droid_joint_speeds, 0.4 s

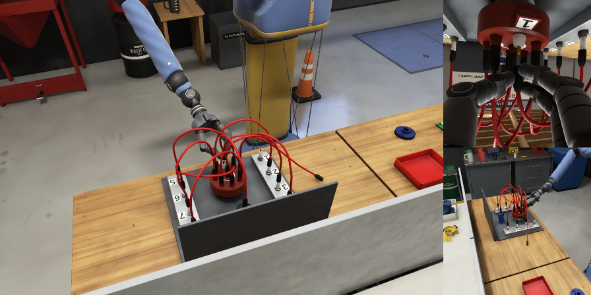R joints 96 88 -137 109 17 -9 -10, 745 -604 170, 90 19 -40, -21 98 0, 5, tips 0 -15 175, 15 11 177, -15 15 178. Torso joints 844. Base. Camera 1608 -845 1003, -71 20 -67, 30 95 -4

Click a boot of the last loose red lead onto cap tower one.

[0.03, 0.03, 0.02, 0.02, -0.05, 0.00, 0.00, 1.00, 0.000, 0.000, 0.000, 0.000, 0.000, 0.000, 0.000, 0.000, 0.000, -0.017, 0.000, 0.000, 0.000]
